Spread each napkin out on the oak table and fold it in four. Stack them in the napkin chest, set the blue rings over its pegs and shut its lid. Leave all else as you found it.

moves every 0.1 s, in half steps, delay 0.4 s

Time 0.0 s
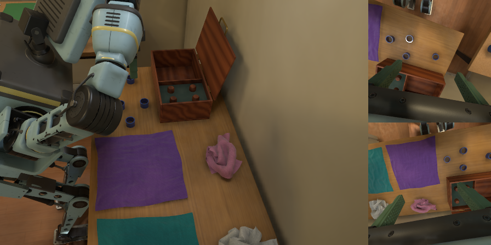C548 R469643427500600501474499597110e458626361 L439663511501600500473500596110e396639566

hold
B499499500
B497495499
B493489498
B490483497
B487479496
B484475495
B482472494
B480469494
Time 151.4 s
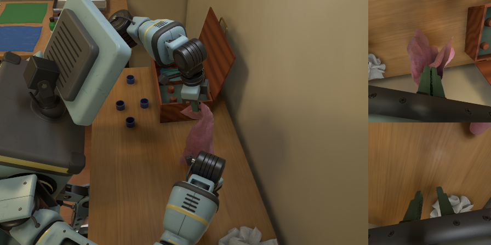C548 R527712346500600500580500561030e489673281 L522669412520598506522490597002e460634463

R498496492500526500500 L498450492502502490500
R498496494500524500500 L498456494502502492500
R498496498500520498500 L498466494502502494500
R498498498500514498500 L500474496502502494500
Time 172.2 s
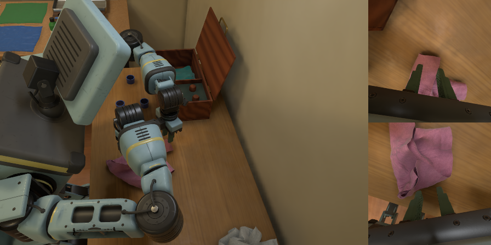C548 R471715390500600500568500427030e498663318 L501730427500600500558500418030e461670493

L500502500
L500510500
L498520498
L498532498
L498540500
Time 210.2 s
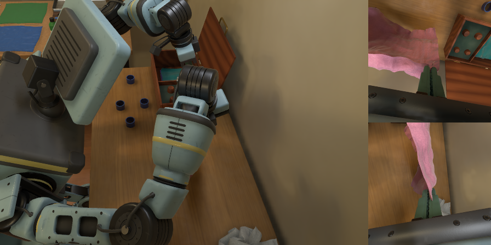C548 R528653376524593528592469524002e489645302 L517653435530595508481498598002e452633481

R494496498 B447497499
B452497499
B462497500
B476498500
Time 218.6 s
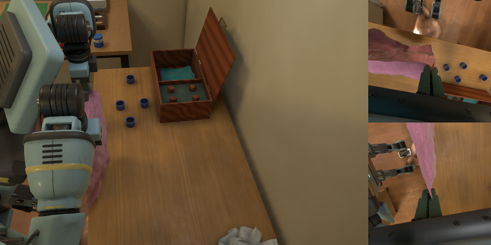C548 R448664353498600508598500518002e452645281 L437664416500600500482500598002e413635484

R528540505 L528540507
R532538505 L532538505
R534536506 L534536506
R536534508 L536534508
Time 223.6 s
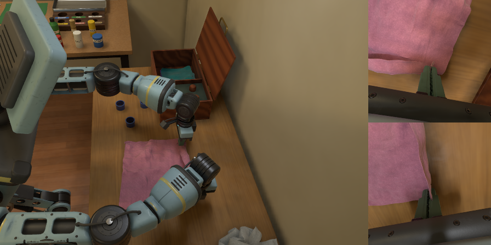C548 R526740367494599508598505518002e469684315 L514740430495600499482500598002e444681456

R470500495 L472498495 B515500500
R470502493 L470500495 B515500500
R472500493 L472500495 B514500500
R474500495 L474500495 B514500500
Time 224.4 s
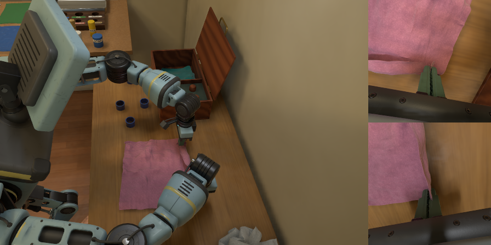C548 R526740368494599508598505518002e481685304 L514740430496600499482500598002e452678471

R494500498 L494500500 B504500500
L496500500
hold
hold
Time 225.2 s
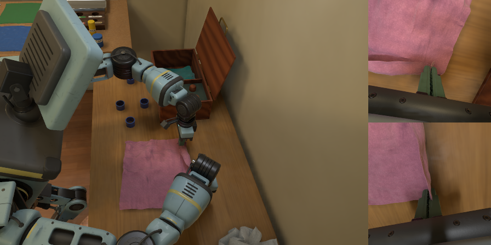C548 R526740367494599508598505518002e484685301 L514740430495600499482500598002e455678475

hold
hold
hold
hold
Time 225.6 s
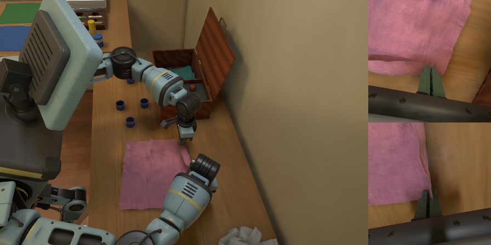C548 R526740367494599508598505518017e484685301 L514740430495600499482500598009e455678475

L502500500
R504500500 L506500500
R510500502 L510502502
R520502505 L522502505
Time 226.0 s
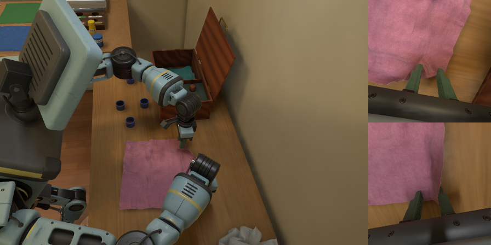C548 R526740367494599508598505518030e484685301 L514740430495600499482500598030e455678475

R528504505 L532504505
R532506505 L538506506
R532504505 L540504506
R530500507500500498500 L538498508500500496500
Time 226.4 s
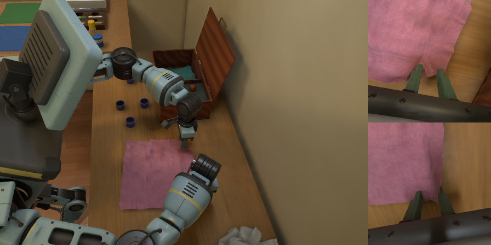C548 R527740368494599508598505518030e484685303 L516740430495600499482500598030e456678473

R528492505500500494500 L534492508502500494500
R522478505500500492500 L526478505502500492500
R516464503502500492500 L518464501500500492500
R508452500 L508452502500500496500
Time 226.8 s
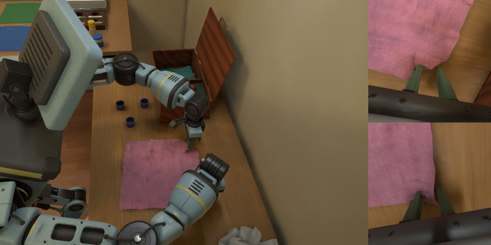C548 R534741369493599508598505518030e485685310 L524741431495600499482500598030e459680465

R502448500 L502450502
R500454500 L500454500e498468498
R500466500 L500466500e498476498
R500484500 L500482500
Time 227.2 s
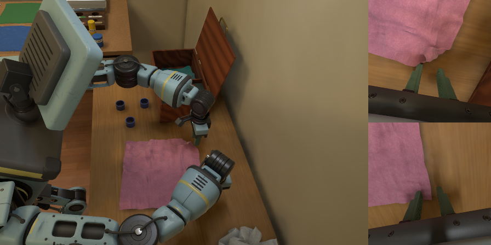C548 R539735370498600509598500518030e485681311 L529735432500600500482500598030e459677463

hold
R500500500
hold
hold
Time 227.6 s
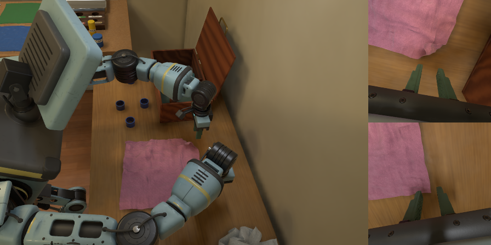C548 R539726370499600509598500518030e485678311 L529726433500600500482500598030e459672463

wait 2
R492502500498502500510 L492500490500500500477
R482506499496504500500 L485500477
R474510499494506500500 L479500469
R468514501492508500500 L476502465
R470518501492508500500 L476504465
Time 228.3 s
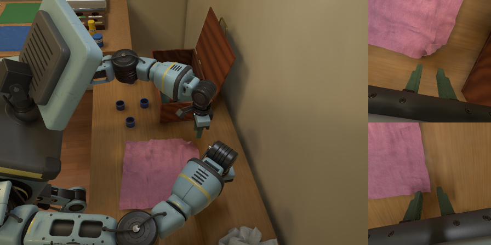C548 R538726370498600509599500517033e485678310 L529726432500600500482500598030e459672463

R474520501492508498500 L475504467
R482522499494506498500 L477506473
R486526499496504500500 L481510477
R488532501 L483520479
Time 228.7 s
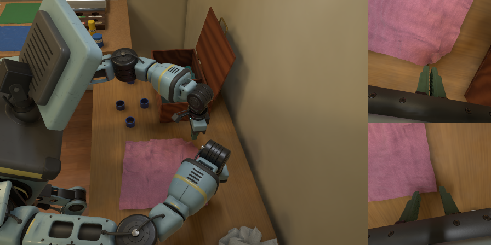C548 R532728370499600504599500512040e485679308 L525726425500600500482500598004e459672465

R488536503 L483530481
R490540502 L485540483e500512502
R494540502 L487544487
R496534502 L490536490
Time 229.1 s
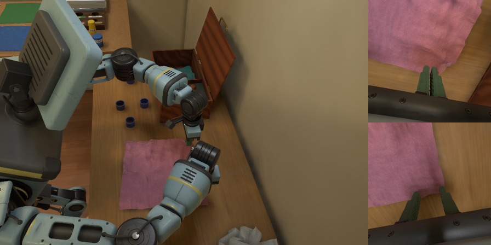C548 R528734370500600500600500508040e485681307 L520728419500600500482500598004e458673465

R498526502 L494528496
L498514498
hold
L500500500
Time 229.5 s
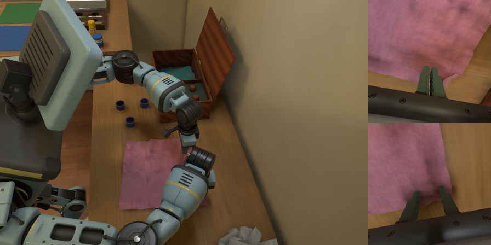C548 R527743370500600500600500508040e485685306 L517737416500600500482500598004e459676466

L500500500
hold
L506506504
L510512510
L511514517
L515514519
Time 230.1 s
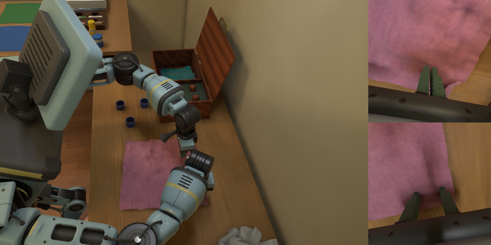C548 R527744370500600500600500508040e485686306 L516739415500600500482500598004e459678466

L519510523
L521506523
L521502525
L521502527
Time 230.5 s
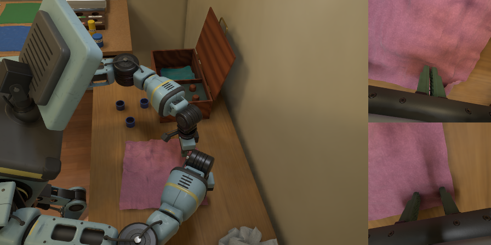C548 R527744370500600500600500508040e485686306 L518742418500600500482500598004e459679466

L521502527
L523502527
L523502527
L525502529
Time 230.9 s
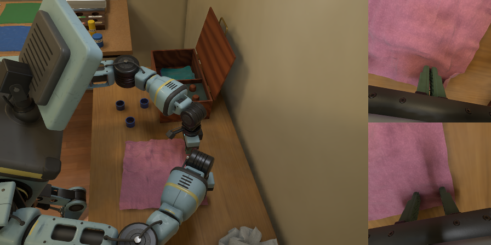C548 R527744370500600500600500508040e485686306 L523743424500600500482500598004e459681465

L525502529
L525502529
L519502523
L511500515
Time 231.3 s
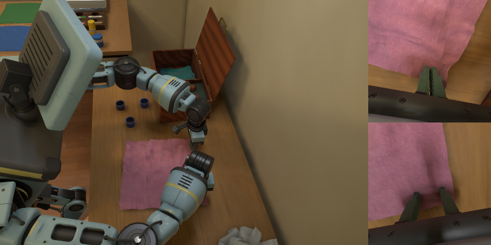C548 R527744370500600500600500508040e485686306 L528743430499600500482500598004e459682463

L508492508
L506484504
L504474504
L502466504e498474502
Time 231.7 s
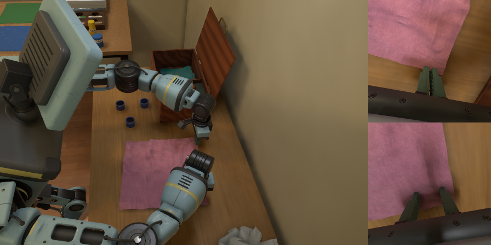C548 R527744370500600500600500508040e485686306 L532744435499600500482500598004e460683460

L500462502
L500462500
L500470500
L502476502
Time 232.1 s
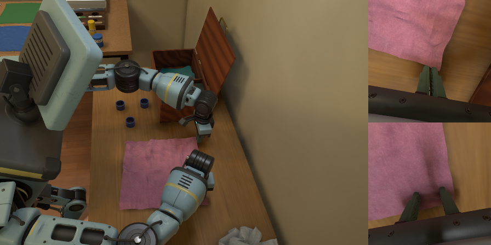C548 R527744370500600500600500508040e485686306 L533739436500600500482500598004e460679460

L502486500
hold
hold
hold
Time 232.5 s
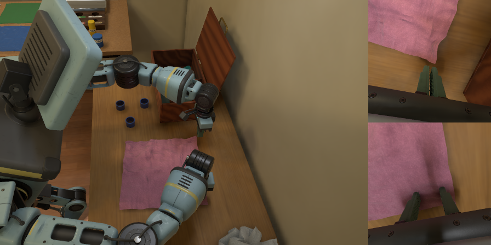C548 R527744370500600500600500508040e485686306 L533732437500600500482500598004e460676460

R500482500500500502490 L492494500500508500511
R500460500500500502490 L484488499500514500500
R498452500500500500482 L474484499500520500500
R498460500 L468486497500526500500
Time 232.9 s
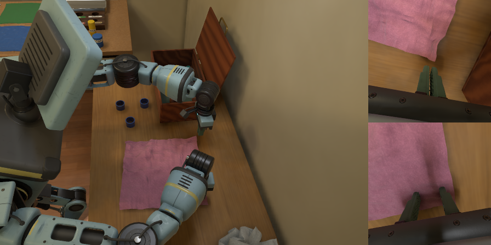C548 R526744370500600500600500508039e485686306 L533730436500600500483500598004e460675460

R496468498 L464486496500530500500
R492476498 L460488496500532500500
R486480497 L458490496500532500500
R482482497 L458490496500530500500e482484535
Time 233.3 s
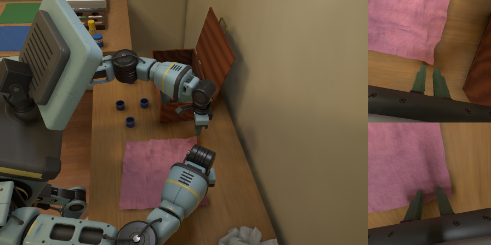C548 R526735370500600500600500508015e485682306 L527727436500600500500500600015e458673467

R480484497 L456490494498530502500
R478488497 L456492494498532502500
R476492495 L454496494500532502500
R476492495 L456494494500530500500
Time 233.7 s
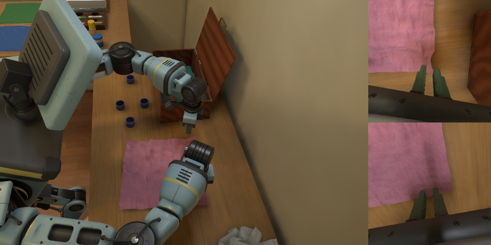C548 R523730370500600500600500508015e485679304 L518724435501600500524499597015e454671476

R472494495 L454496492500532500500
R470496497 L454498492500532500500
R470498495 L454498490500532502500
R468500495e499500488 L454500490500532502500e487494517
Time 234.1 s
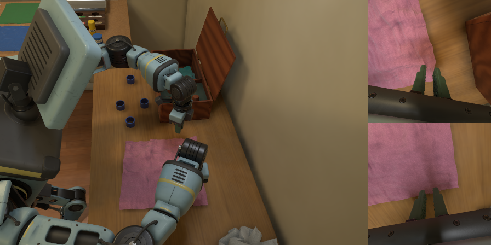C548 R518729369500600500600500508015e484678301 L509723434500600500544500590015e450670483

R464500494e497496484 L455504488500530500500
R460500494 L455504488500530500500
R454500494 L454504490498532502500
R450502494 L454508490500532502500
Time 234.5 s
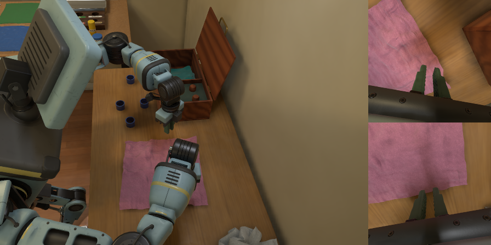C548 R511728368500600500600500508015e483678297 L499723432500600500565500576015e447669488

R446502492 L455508488500532500500
R442504491 L453510488500530500500
R438504491 L451512488500530500500
R436504493 L453514488500532502500e491500512
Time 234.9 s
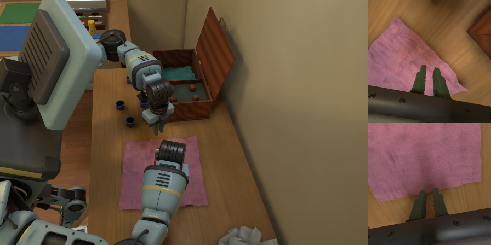C548 R500728367500600500600500508015e482678293 L487725429500600500583500555015e444670492

R434506493e497498488 L453514488500532502500
R432508491e496496490 L453514488500530500500
R432508491 L455516488498528500500
R438508491 L458516490498526502500
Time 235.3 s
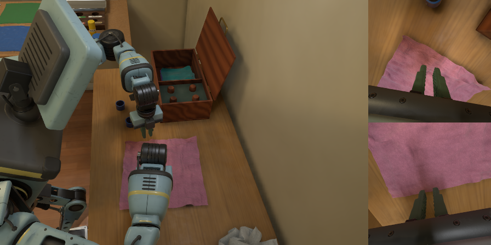C548 R486729365500600500600500508015e481679289 L477728426500600500594500534015e442671494

R450508494 L468512493500520502500
R464506496 L476510493500514500500
R480504497 L486506495500508500500
hold
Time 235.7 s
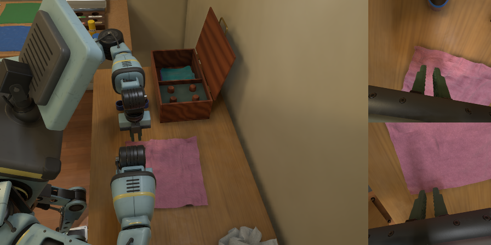C548 R473731363500600500600500508015e480679287 L468731424500600500599500515015e441673496

hold
L500500500500500500500
L500502500
R500508500 L500510502
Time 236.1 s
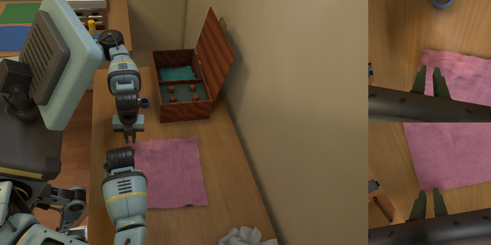C548 R468732363500600500600500508015e480679288 L465732423500600500600500508015e441673496

R500520500 L500520502
R502530500 L500530504
R502536498 L498536504
R502538498 L498538504
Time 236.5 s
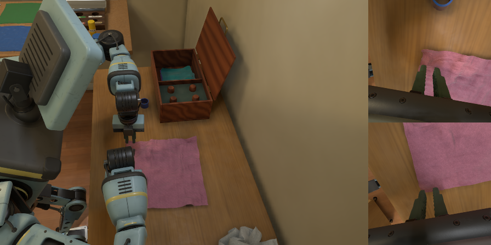C548 R468733363500600500600500508015e480680288 L465733423500600500600500508015e441674496

R500538498 L498538504
R500530500 L500530504
R500520500e500502498 L500520502
R500510500e500498498 L500510502
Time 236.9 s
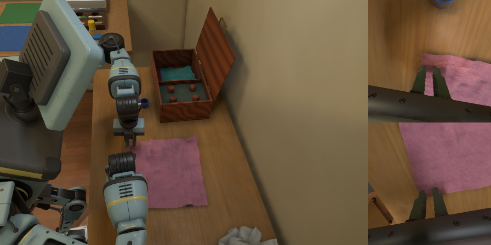C548 R469740363500600499600500508015e480684287 L464740424500600500600500508015e441678497

hold
hold
L500504500
hold
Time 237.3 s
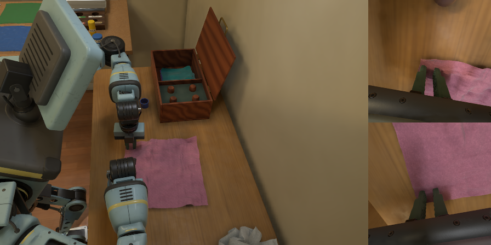C548 R469745363500600500600500508015e480686287 L464745425500600500600500508015e441681497

L500504504
R498504498 L498504508
L497504514
R496504498500500500500 L495504518
R496504496 L495504518e487494513
R496504496 L495504518
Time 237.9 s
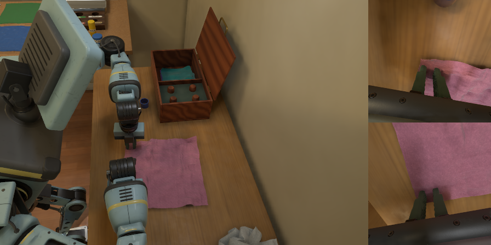C548 R469745362500600500600500508015e480686287 L464745425500600500600500508015e440681498

L497504514
R498504498 L498504510
L498506508
hold
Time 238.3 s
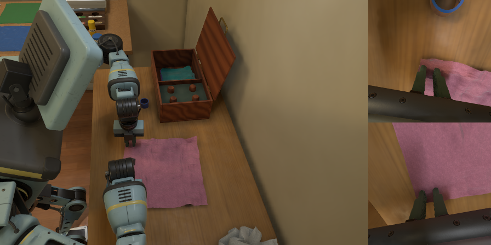C548 R468745362500600500600500508015e480686287 L463745429500600500600500508015e437680500

R498504498
hold
R498502498500500502525 L498502504502500502525
R500482498 L500482504
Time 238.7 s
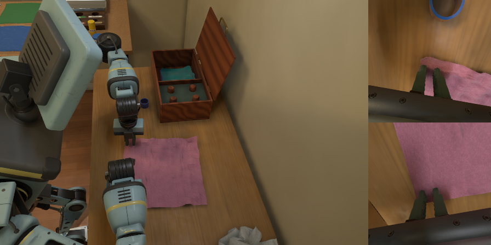C548 R468745362500600500600500508015e480686286 L463745430501600500600500508015e437680501

R504462498 L504462502500500500500
R514452503 L512452503
R526456505 L524454503
R548462506 L546458504
R570466507 L566462507e515474483
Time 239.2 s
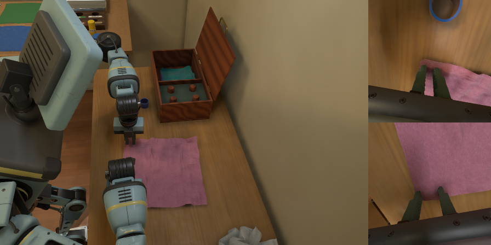C548 R469739362500600500600500508040e479684286 L464739430500600500600500508015e436678502

R588472508 L580468508
R598478510 L588474506
R596488510 L588486504
R592494508498500498500e509488526 L586492504
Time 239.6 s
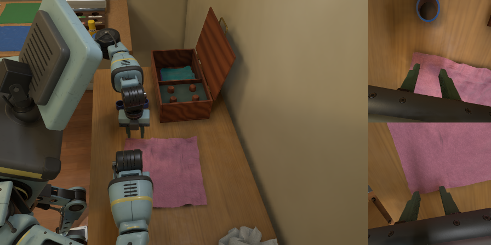C548 R481731363499600500600501508040e480680286 L475730431500600500600500508040e438673500

R588500508 L584498504
R584502508 L582502502
R584508506 L584506498e534500450
R582512508 L584508496
